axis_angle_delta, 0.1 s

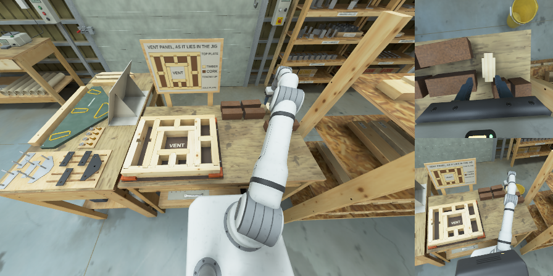R 768 -315 112, 13 -6 -99, -3 -100 5, 50. Base. Head -2 52. Camera -1 147 718, 62 -2 -79, -4 -100 0

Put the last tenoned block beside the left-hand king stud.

position: 1.0 -1.4 -1.4; rotation: -0.05 -0.24 -0.97 3.1
base: 0.0 0.0 0.0
head: 0.0 -0.2
